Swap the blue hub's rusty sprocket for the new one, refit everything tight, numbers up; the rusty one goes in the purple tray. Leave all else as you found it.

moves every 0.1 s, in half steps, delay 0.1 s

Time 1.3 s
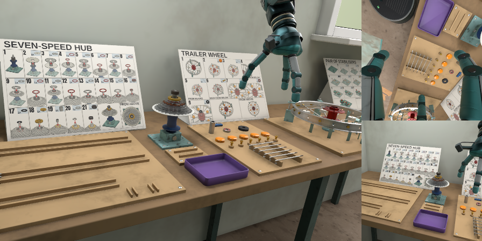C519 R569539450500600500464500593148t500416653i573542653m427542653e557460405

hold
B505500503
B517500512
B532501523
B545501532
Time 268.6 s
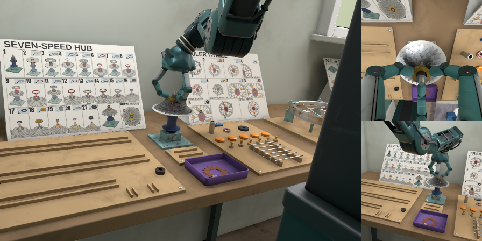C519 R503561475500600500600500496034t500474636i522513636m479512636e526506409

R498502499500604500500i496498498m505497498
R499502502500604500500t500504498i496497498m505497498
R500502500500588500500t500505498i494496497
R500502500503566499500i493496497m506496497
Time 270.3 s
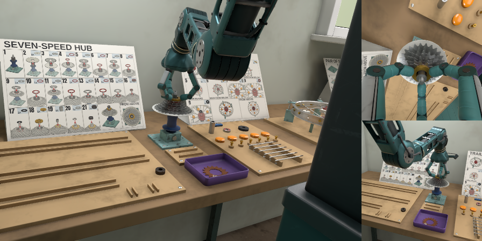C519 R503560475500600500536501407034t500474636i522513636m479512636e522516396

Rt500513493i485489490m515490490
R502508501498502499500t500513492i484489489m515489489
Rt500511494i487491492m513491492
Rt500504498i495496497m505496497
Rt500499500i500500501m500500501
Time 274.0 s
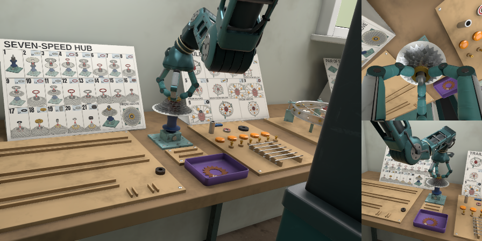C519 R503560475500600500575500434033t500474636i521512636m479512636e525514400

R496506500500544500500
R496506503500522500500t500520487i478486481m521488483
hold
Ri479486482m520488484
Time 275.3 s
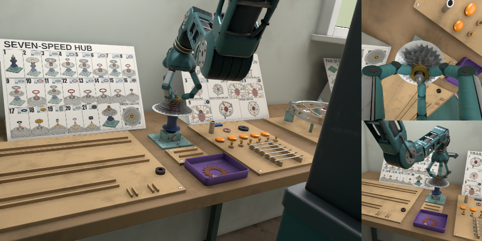C519 R504559475500600500550500413039t500468636i522513636m478513637e523516396

R498442483t500504500
R497460467498498499500t500504500
R497484446498494499500m501500500
R495504427500494500500t500502500i499499500
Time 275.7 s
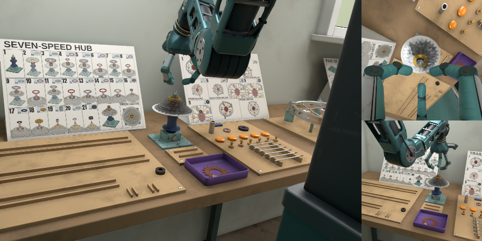C519 R503548473500600500549501413038t500470636i523513636m477513636e522515397

R493528415500492500500t500504498i495497497m505497497
R490544411498492499500t500501500i499499500m501499500
R491554414497492501500t500501501i502501501m499501501
R493560419499492502500
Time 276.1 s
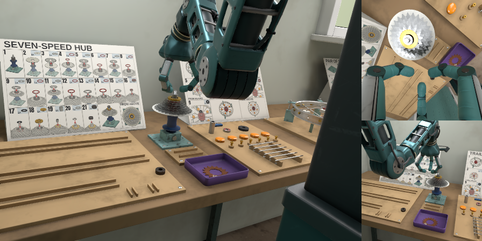C519 R501552455500600501555500416031t500474635i520511635m480512635e524523382

R494566422500492500500
R494566422498492499500
R494568422498492499500
R493568424500494500500
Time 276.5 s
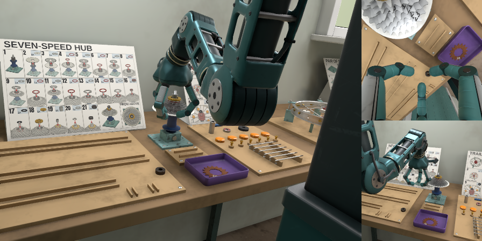C519 R500565437500600500560500420035t500474637i523513636m477513636e528528363

R495564429500494500500
R495556436499494502500
R496544452499496502500
R497528471500498500500
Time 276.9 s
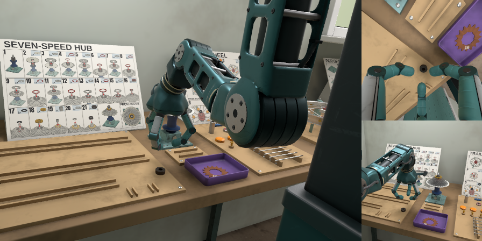C519 R499579422500600500563500423035t500474637i523513636m477513636e533529347

R498514487500498500500
hold
R500500500
hold
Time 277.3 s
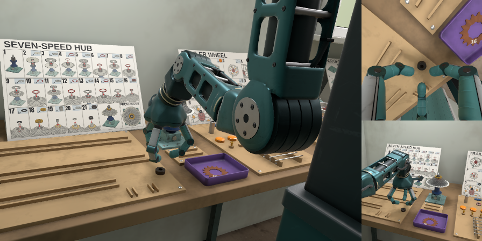C519 R498583418500600500564500424035t500474637i523513636m477513636e534529343

hold
R500510500
R500524500
R500538500
R502546501
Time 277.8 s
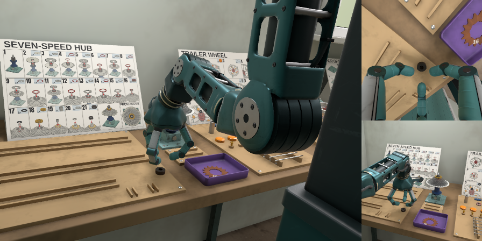C519 R498585418500600500564500424035t500474637i523513636m477513636e534529343

R502540501
R500526500
R500512500
R500504500
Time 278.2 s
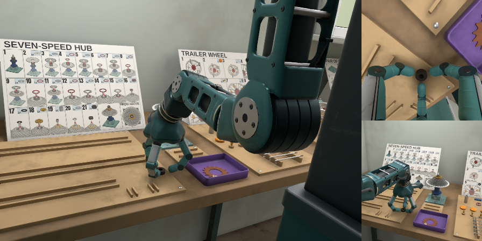C519 R498594418500600499564500423035t500474637i523513636m477513636e534529344

hold
Rt500503500i498499500m502499500
Rt500505500i496498500m504498500
Rt500505500i496498500m504498500
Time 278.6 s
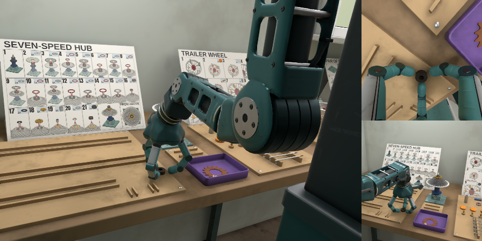C519 R498594418500600500564500424033t500476637i522513636m478513636e534529344

Rt500504500i496498500m504498500
Rt500503500i496498500m504498500
Rt500503500i496498500m504498500
Rt500500499i498499499m502499499
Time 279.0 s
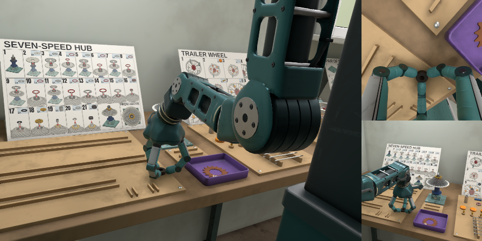C519 R498594418500600500564500424023t500481637i517510636m483510637e534529344

Rt500503497i495497496m505497496
Rt500506495i491495493m509495493
Ri491495494m509495494
hold
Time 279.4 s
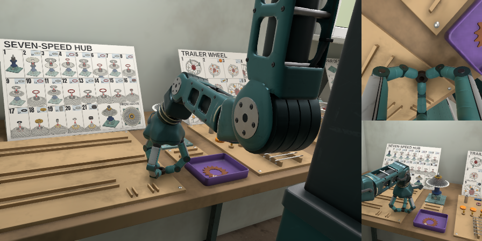C519 R498594418500600500564500424019t500482635i516509635m484509635e534529344

R500496500
R500492500
R500484500
R500474500
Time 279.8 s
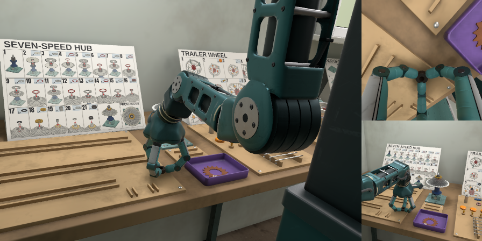C519 R498593418500600500564500424019t500482635i516509635m484509635e534529344

R500470500
R500470500
R500480500
hold
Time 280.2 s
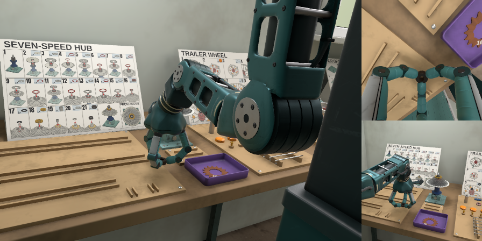C519 R498587418500600500564500424019t500482635i516509635m484509635e534528343

hold
R499494506500496500500
R500486513500492500500
R502474526500486500500
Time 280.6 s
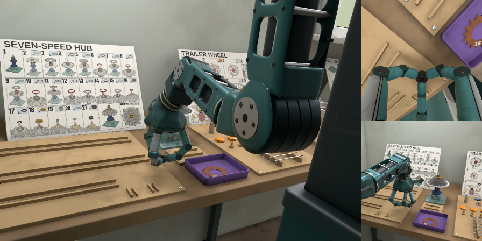C519 R498586419500600500566500425019t500482635i516509635m484509635e534529344

R504462539500478500500
R502450551500470500500
R503444558500466500500
R504440561500464500500
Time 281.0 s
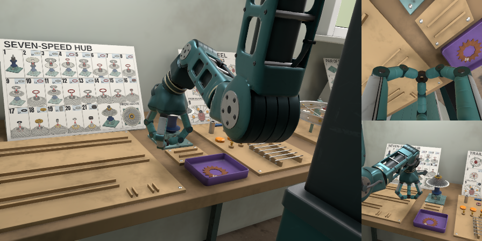C519 R499577428500600500579500438019t500482635i516509635m484509635e531529352

R506440562500464500500
R504440561500464500500
R504442561498464499500
R504446561498466499500
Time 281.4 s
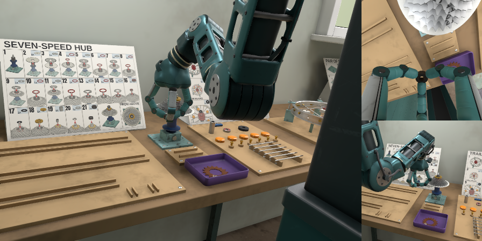C519 R500564441500600500592500461019t500482635i516509635m484509635e528527369

R506448562500466500500
R507450560500464500500
R505454559500464500500
R504460561500464500500
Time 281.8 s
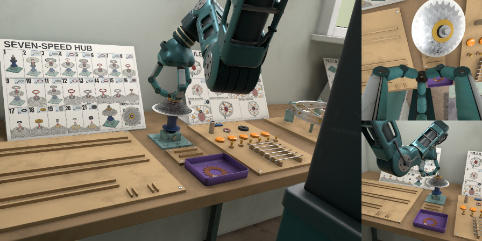C519 R501553454500600500599500487019t500482635i516509635m484509635e526520388

R504466561500466500500
R504476561500466500500
R505490559500464500500
R503500549500464500500
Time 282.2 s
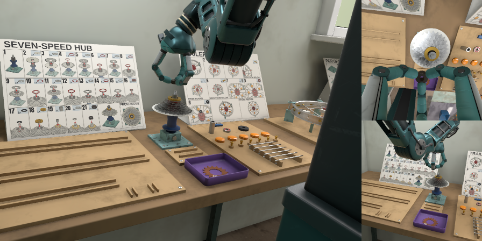C519 R502547467500600500599500514019t500482635i516509635m484509635e526510405

R502508539500464500500
R502514526500464500500
R501518514502466501500
R501520507502468501500
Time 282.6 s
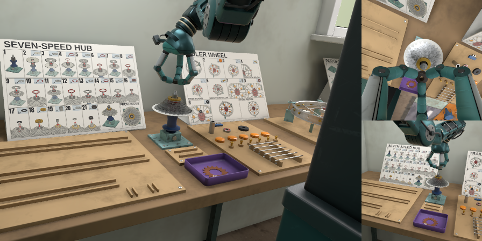C519 R502549475500600500592500540019t500482635i516509635m484509635e525499416

R499520502500470500500
R500514500501478498500
R500510500501486498500
R500504500500494500500
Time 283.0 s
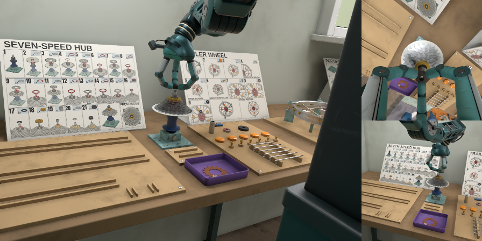C519 R502553475500600500582500557019t500482635i516509635m484509635e524494420

hold
hold
R501500503
R501502503
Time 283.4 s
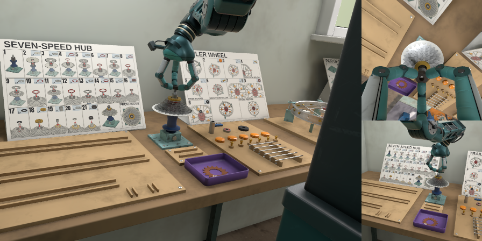C519 R502553475500600500581500558019t500482635i516509635m484509635e524494420

R501504503
R500508500
R500508500t500504498m508494494
R501508498
